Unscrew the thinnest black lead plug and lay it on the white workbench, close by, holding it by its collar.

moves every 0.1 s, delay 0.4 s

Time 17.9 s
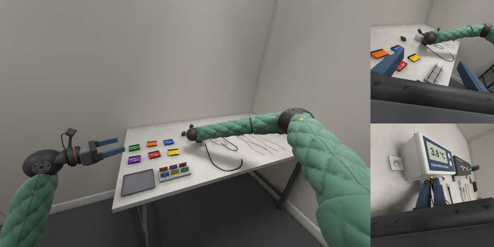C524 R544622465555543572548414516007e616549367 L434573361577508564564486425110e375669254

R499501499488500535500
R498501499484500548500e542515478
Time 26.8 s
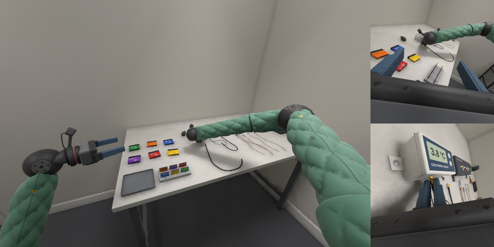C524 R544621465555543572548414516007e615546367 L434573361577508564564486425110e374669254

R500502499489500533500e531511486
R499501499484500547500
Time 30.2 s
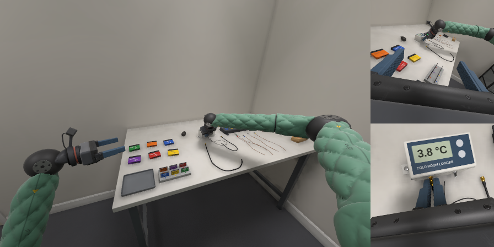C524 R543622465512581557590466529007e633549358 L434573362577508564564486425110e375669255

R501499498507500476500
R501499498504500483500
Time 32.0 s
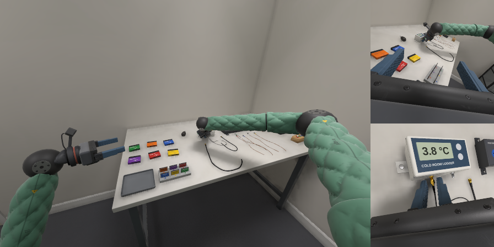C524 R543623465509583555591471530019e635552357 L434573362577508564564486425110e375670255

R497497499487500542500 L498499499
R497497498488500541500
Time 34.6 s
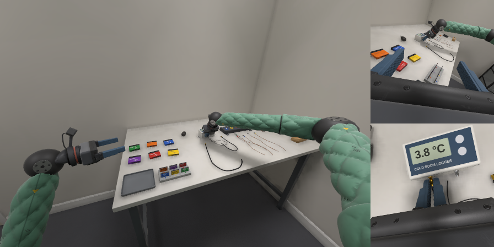C524 R543622465495586551594487531007e639552354 L434573362577508564564486425110e375670255

R501498498510500466500
R501498498509500467500e456494521
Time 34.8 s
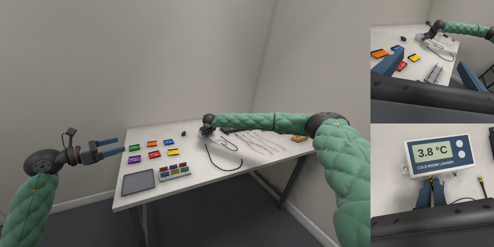C524 R543622465515580558588462529007e633548358 L434573362577508564564486425110e375669255

R501498498508500471500
R501498498506500478500
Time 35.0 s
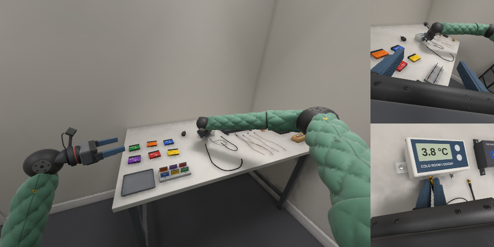C524 R544622465534568564576440524007e626545362 L434573362577508564564486425110e375669255

R501498497503500487500
R500499497501500494500 L501498499
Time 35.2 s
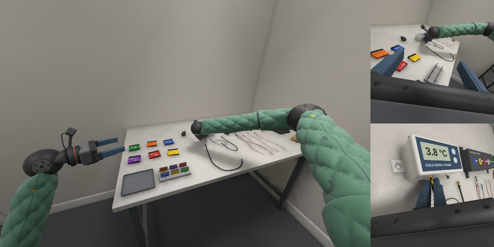C524 R544622465549553569559422519007e618543366 L434573362577508564564486425110e375669255

hold
hold
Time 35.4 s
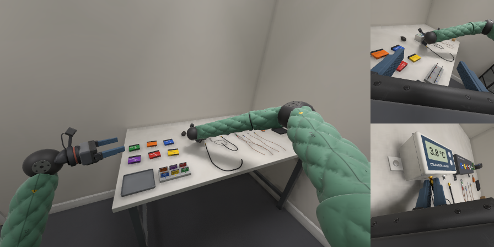C524 R544621465556541572545412514007e612542368 L434573361577508564564486425110e375669254

L500499499
hold
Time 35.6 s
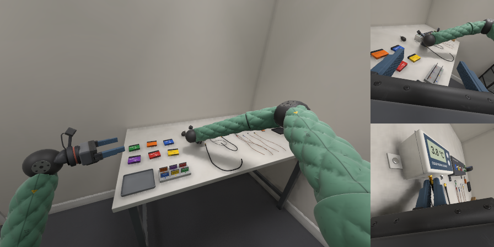C524 R544621465558537572541410513007e610542369 L434573361577508564564486425110e375669255

hold
R500499497499500502500
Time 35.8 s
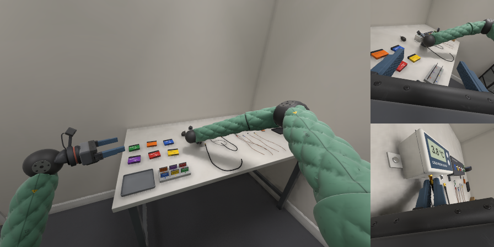C524 R544622465558537572541410513007e610542369 L434573362577508564564486425110e375669255

R501499494498500506500
R502500491495500514500
R502500489493500521500e526505489
R500499489490501526500e529506487
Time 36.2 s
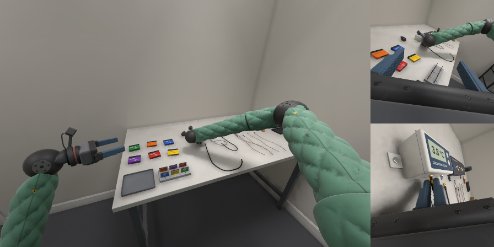C524 R544622465559537572541410513007e610542369 L434573362577508564564486425110e375669255

R497499489489502528500e526508488
R495501489488502529500
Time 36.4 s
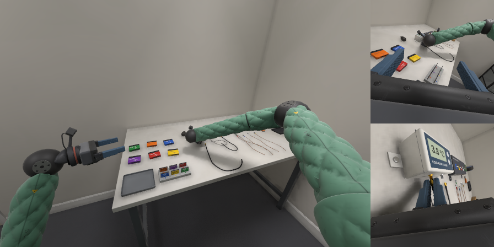C524 R544622464557540572544411514007e612542368 L434573362577508564564486425110e375669255

R495503490487502528500
R496504492487502529500
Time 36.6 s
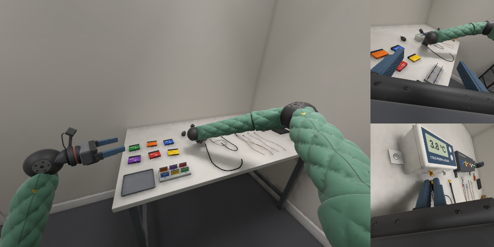C524 R545622462551551569556419519007e618543366 L434573362577508564564486425110e375669255

R496504493487502529500 L499499499
R497506494486501529500e520517488
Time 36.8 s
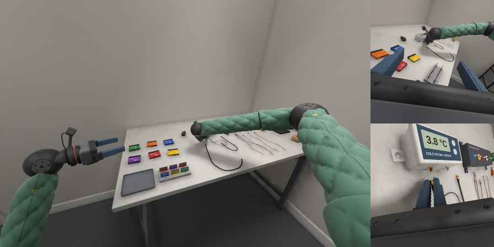C524 R544622459537568563574437524007e627545361 L434573362577508564564486425110e375669255

R497506495488500526500
R498506497491500517500
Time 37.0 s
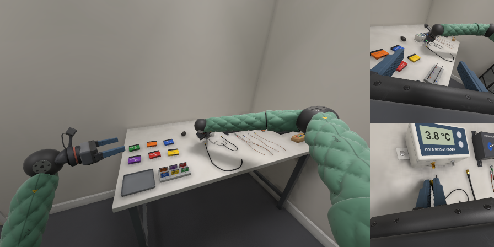C524 R543623458524580555585455528007e633548358 L434573362577508564564486425110e375669255

R498506497495500508500
R498504498497500503500
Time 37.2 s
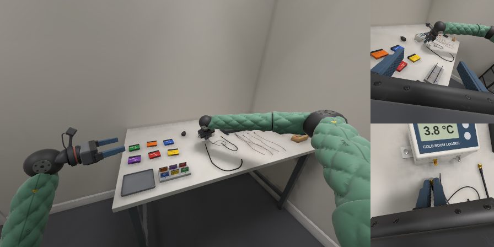C524 R542625456507588547592476530007e638551355 L434573362577508564564486425110e374669255

R499503498
R499500499499500500500
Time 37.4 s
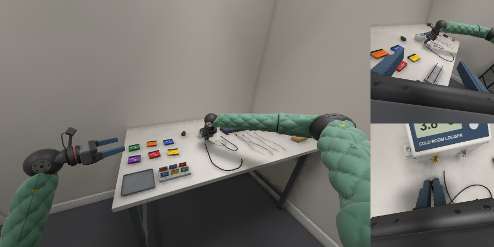C524 R542626456492591540595495531007e641553353 L434573362577509564564486425110e374669255

R499499499
hold
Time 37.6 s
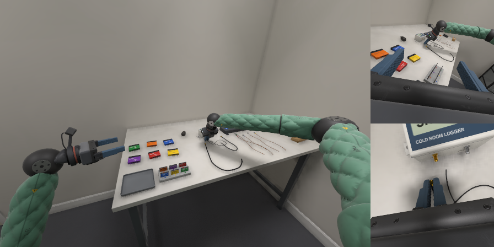C524 R541627455488592537595500531007e641554353 L434573362577509564564486425110e374669255

hold
R500499499500500500515
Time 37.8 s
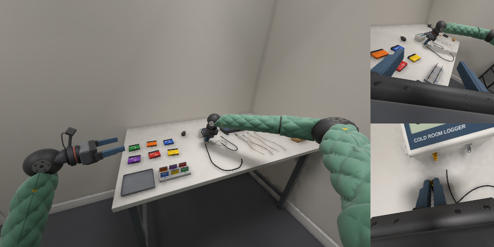C524 R541628455488593536595500531007e641554353 L434573362577508564564486425110e374669255

hold
hold
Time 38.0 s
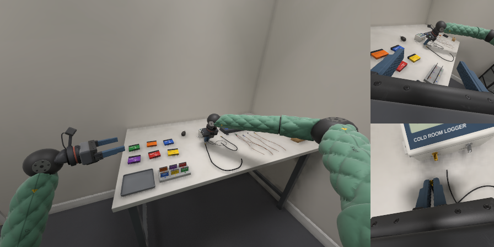C524 R541628455488593535595500531007e641554353 L434573362577508564564486425110e374669255

R500499499 L500499499
R500497498501500500500
R501492496502500500500
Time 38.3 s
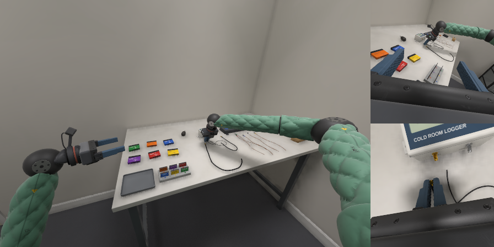C524 R541628455488593535595500531007e641554353 L434573362577508564564486425110e374669255

R501485493504500501500
R502477490505500501500 L499498498
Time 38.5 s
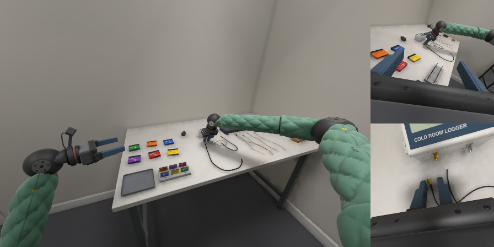C524 R541628455488593535595501531022e641554353 L434573362577508564564486425110e374669255

R504472486507500502523
R506467480509500503500e520493483
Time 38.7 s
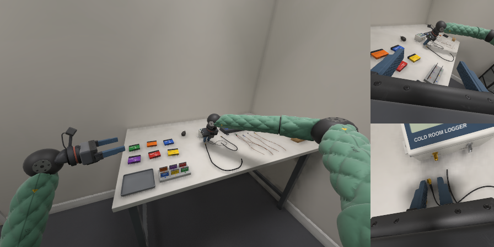C524 R541628455488592536595500531022e642554352 L434573362577509564564486425110e374669255

R508464475510500503534
R508462471511500503500
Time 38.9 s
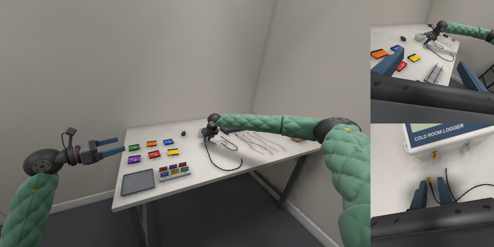C524 R542625454487591539595500531022e645553350 L434573362577509564564486425110e374669255

R508468471510500503513
R506475476508500503500
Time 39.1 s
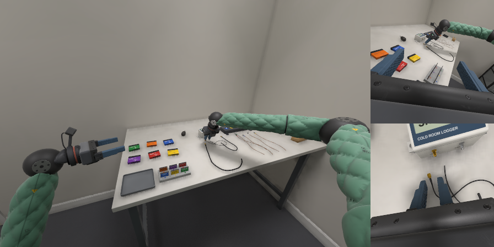C524 R543619451486589543595500531022e649552346 L434573362577508564564486425110e374669255

R504483483505500502500
R502492491
